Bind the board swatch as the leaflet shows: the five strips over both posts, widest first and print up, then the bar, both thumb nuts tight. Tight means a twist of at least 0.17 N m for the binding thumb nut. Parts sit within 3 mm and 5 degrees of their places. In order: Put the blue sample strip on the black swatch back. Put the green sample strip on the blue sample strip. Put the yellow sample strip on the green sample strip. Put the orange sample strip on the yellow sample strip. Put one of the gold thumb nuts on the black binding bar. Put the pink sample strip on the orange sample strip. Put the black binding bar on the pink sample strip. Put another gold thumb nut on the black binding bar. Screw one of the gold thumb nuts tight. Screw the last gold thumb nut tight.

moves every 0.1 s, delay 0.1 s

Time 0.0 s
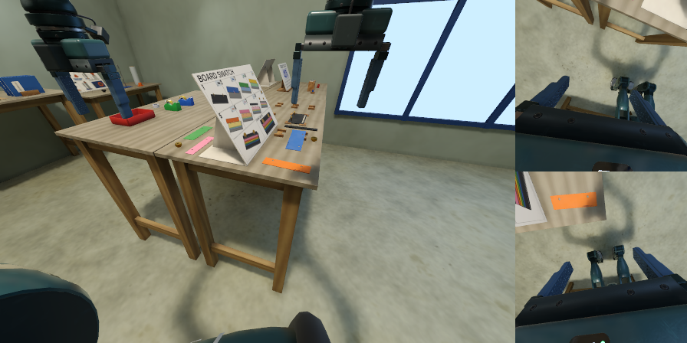C535 R530521336500600500597500476110e562483271 L415528346500600501597500476110e395488275 E514535

hold
E492510
E473532
E453555
E445565
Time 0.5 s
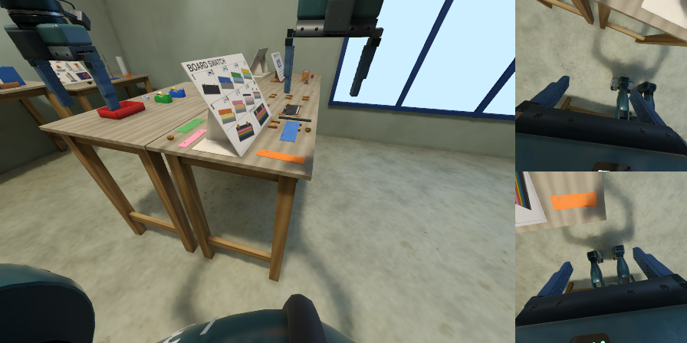C539 R524519339500600500598500482110e560482275 L408526341500600501598500482110e392486269 E511539

E456552
hold
hold
hold
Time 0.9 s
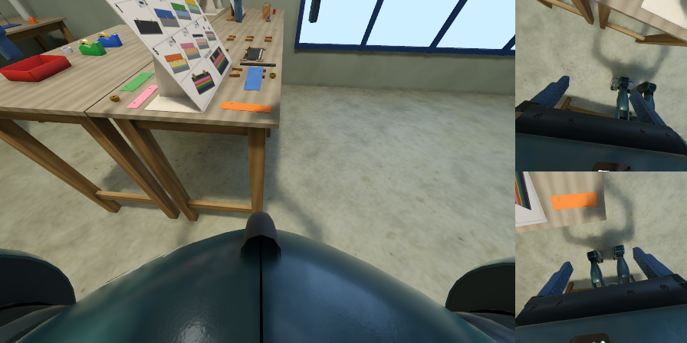C551 R504515344500600500600500500110e551478288 L390522326500600501600500499110e387482252 E500551

hold
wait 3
R500498500 L500498500
R500492500e500492500 L500492500e500492500
R500484500e500483500 L500484500e500483500
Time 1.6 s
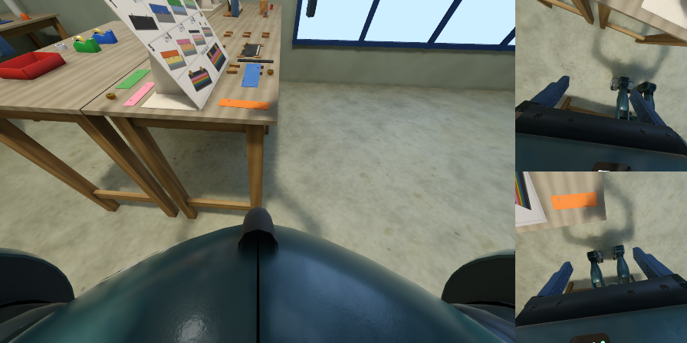C551 R504515344500600500600500501110e550478288 L389522326500600501600500500110e387482252 E500552

R500478500e500478500 L500478500e500478500
R500474500e498478500 L500474500e501477501
R500475500e498479500 L500475500e501478501
R500477500e499480500 L500477500e501479500
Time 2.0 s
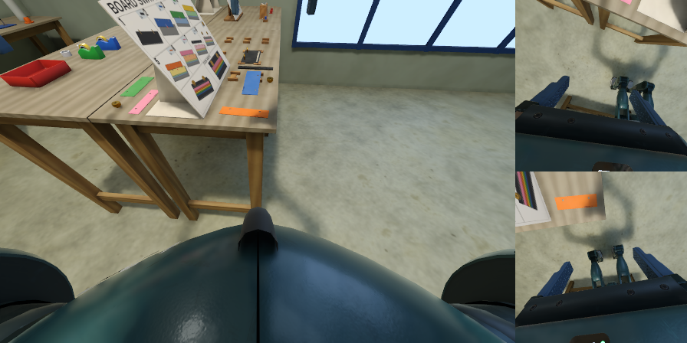C551 R503514344500600500600500501110e550478288 L389521326500600501600500500110e387482252 E500552

R500479500e500480500 L500479500e500479500
R500480500e500479500 L500480500e500479500
R500481500e501479500 L500481500e499480500
R500480500e501480500 L500481500e500480500
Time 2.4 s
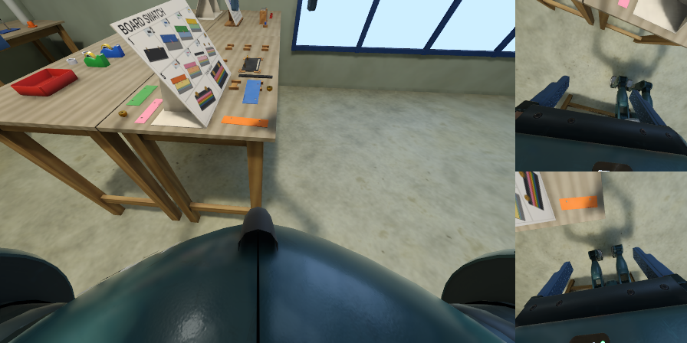C551 R503513344500600500600500501110e549478288 L389520326500600501600500500110e388481252 E500552

R500479500e500480500 L500479500e500479500
R500480500e500480500 L500479500e500479500
R500482500e501480500 L500482500e499480500
R500487500e503479500 L500487500e498482499
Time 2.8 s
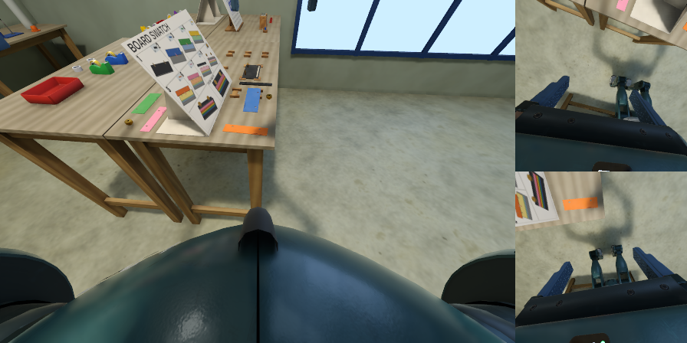C551 R504513344500600500600500501110e550478288 L389520325500600501600500500110e387481252 E500552

R500494500e502488500 L500494500e498490499
hold
hold
hold
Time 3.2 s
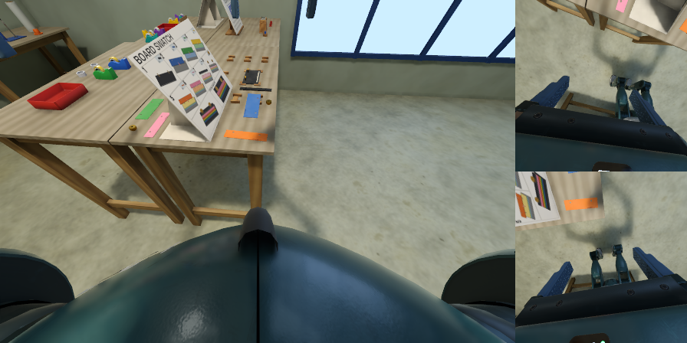C551 R504515344500600500600500501110e550478288 L389522326500600501600500500110e387482252 E500552

hold
hold
L499500500
L498500499500499500500
L495501496501498499500
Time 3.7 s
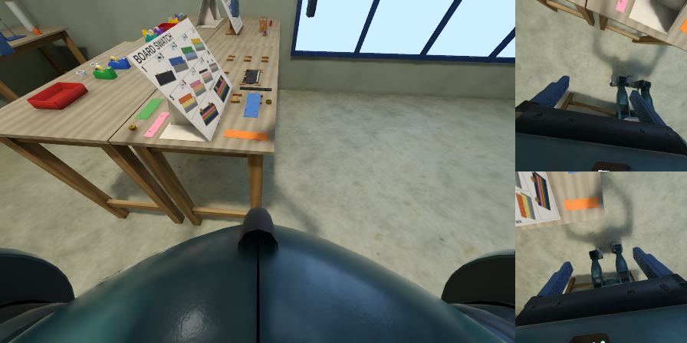C551 R503515344500600500600500501110e550478288 L389522326500600501600500500110e387482252 E500552

L493501494502497498500
L490502493502495497500
L488504491502494497500e493505487
L487505489502494496500e492506485
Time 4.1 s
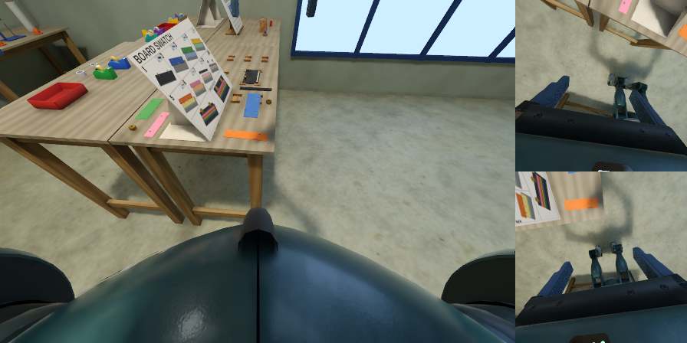C551 R503515344500600500600500501110e550478288 L385523323503600504600497506110e384484248 E500552

L487506488503493495500e489509483
L486509488503492494500e487513482
L486512487503492494500e487516482
L487515487503492493500e486519481
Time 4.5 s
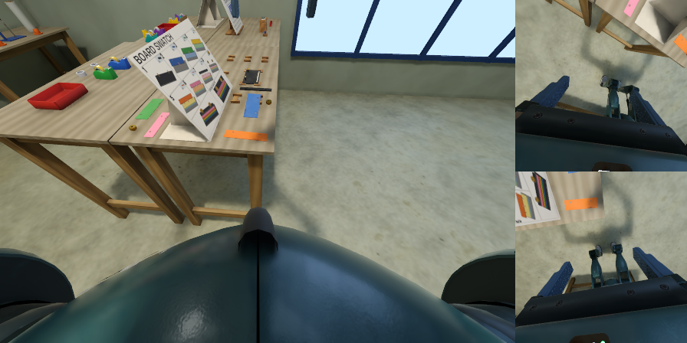C551 R504515344500600500600500501110e550478288 L379526318510599509598488517110e380488241 E500552

L489517488503492492500
L490520488502493492500
L492523489501494492500
L495526492501495492500
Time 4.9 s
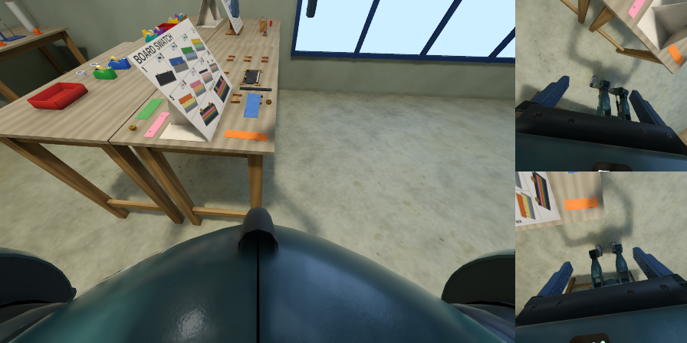C551 R504515344500600500600500501110e550478288 L374534312521597514593476527110e374498233 E500552

L498528494501496492500e487530490
L501529496500498493500e487534494
L505531498500500494500e489533497
L509531501499502494500e491532501
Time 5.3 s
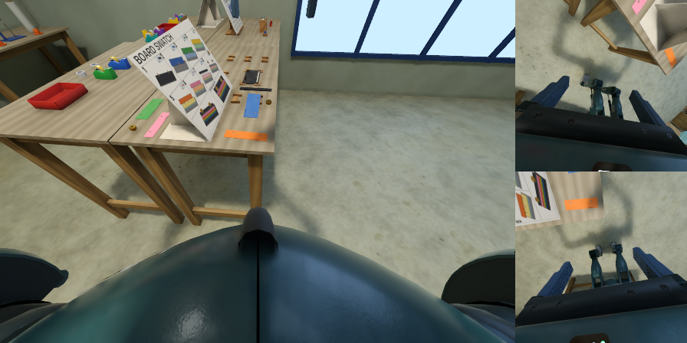C551 R504515344500600500600500501110e550478288 L374547310531594517589465531110e368511229 E500552

L513530504499503495500e491534508
L517528508499505496500e493530512
L523526511499506497500e494529515
L527523512499507498500e496526519
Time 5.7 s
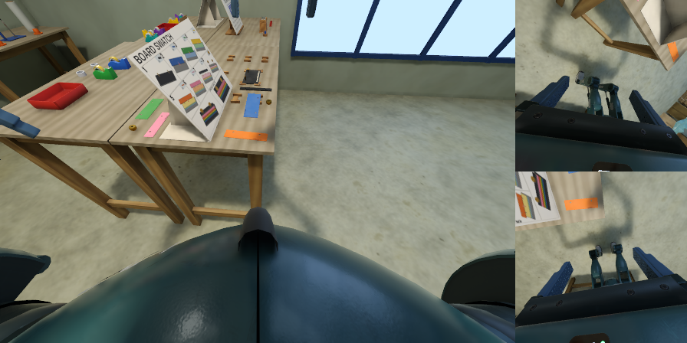C551 R504515344500600500600500501110e550478288 L380560312539591514587459526110e364524231 E500552

L530517514499507498500e497520521
L533515513498507499500e499517523
L533509513499507500500e501514524
Re500500500 L534506512499507500500e502509525
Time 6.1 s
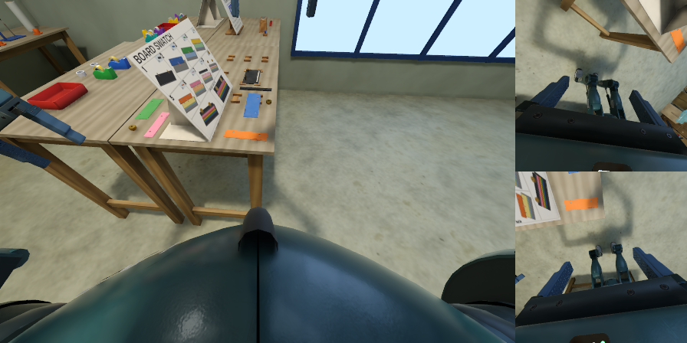C551 R504515344500600500600500501110e550478288 L393567318542591507589458518110e363534240 E500552

L533503511498506501500e502504525
Re501500500 L535501510498507503500e504499527
L532500508499507505500e504496526
Re501500500 L527497506499506505500e505493521
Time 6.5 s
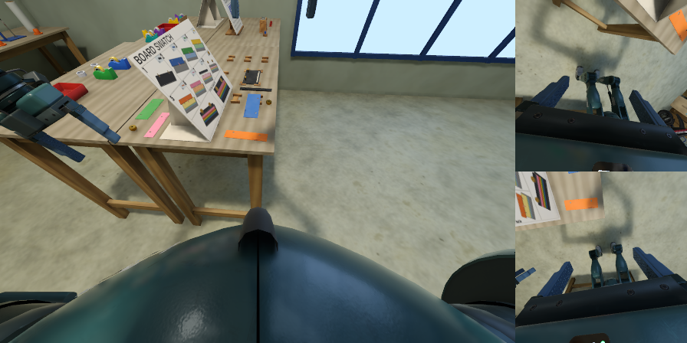C551 R504516344500600500600500501110e550478288 L407569323539592501592461510110e364536251 E500552

Re500501500 L524497504499505506500e506489521
L521495504500504507500e507487520
L518495503500504508500e506485516
L515495502500503508500e506484514
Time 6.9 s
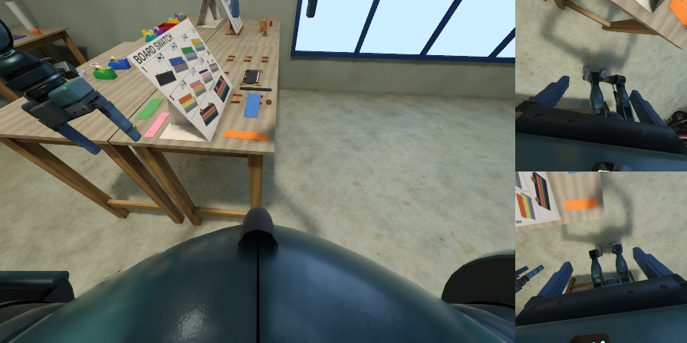C551 R504515344500600500600500501110e550478288 L418567325530595498595470504110e367532260 E500552

L512495501500503508500e506483512
L509494500501502508500e506482509
L506494500501501508500e506484508
L504495500501501508500e506484507
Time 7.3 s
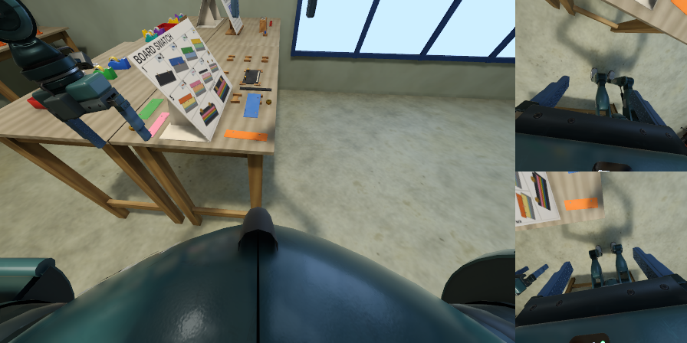C551 R503515344500600500600500501110e550478288 L422565325518598498598482500110e370524266 E500552

L502495500501501508500e506483505
L501495500501500507500e505485503
L500495500501500506500e505487503
L500496499501499505500e504489502
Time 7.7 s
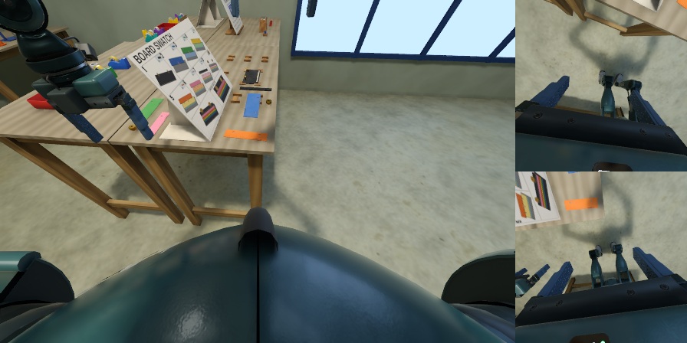C551 R504515344500600500600500501110e550478288 L423562325507600499600493499110e372518268 E500552

L499497499501499504500e503492501
L499498500501500503500
L499498500500500502500
L500499500500500502500
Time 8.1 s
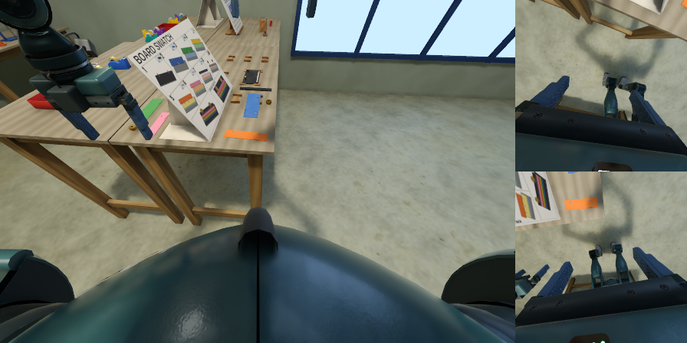C551 R504515344500600500600500501110e550478288 L423561325501600500600499500110e373514269 E500552

hold
L500500500500500500500
hold
hold
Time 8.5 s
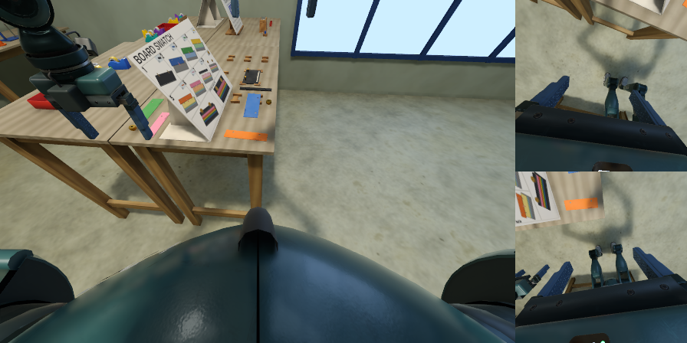C551 R504515344500600500600500501110e550478288 L423561325500600500600500500110e374514269 E500552

hold
B502502500
B504506500
B507511500
B510515500
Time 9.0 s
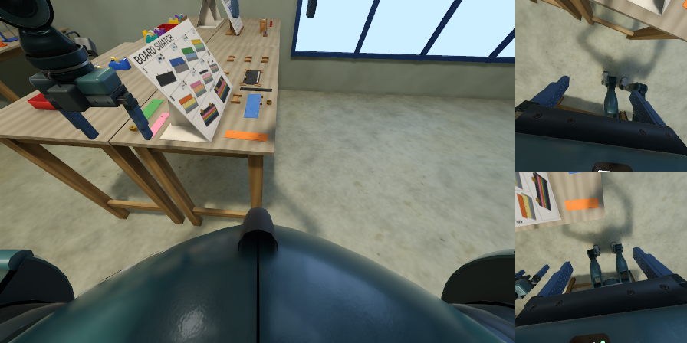C551 R503515344500600500600500501110e550478288 L423561325500600500600500500110e373514269 E500552

B513518500
B515521500
B517525500
B519528500
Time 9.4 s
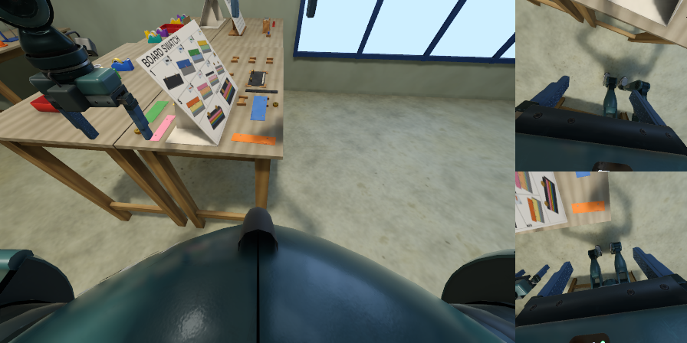C551 R504515344500600500600500501110e550478288 L423561325500600500600500500110e373514269 E500552

B521531500
B522533500
B523534500
B525536500
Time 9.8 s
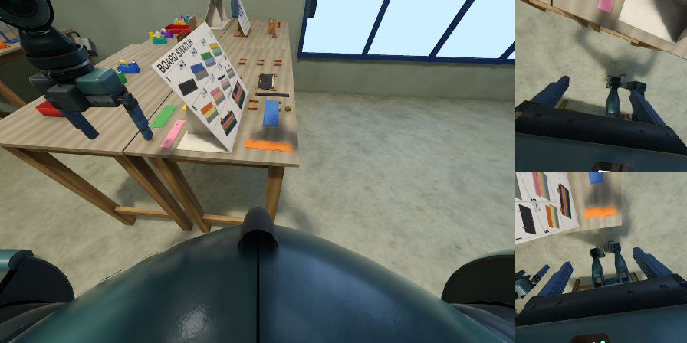C551 R504515344500600500600500501110e551478288 L423561325500600500600500500110e374514269 E500552

B526538500
B527539500
B526538501
B526538501
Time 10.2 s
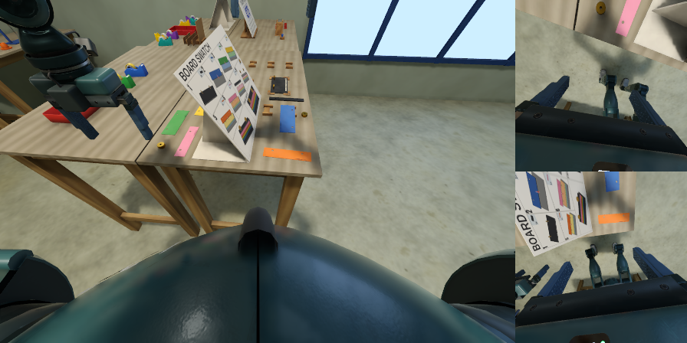C551 R504515344500600500600500501110e551478288 L423561325500600500600500500110e374514269 E500552

B526538500
B526537500
B524535500
B523533500
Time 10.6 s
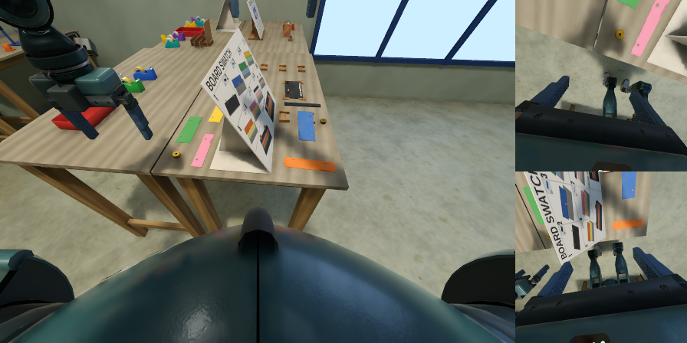C551 R504515344500600500600500501110e551478288 L423561325500600500600500500110e374514269 E500552

B521531500
B519528500
B517525500
B515522500
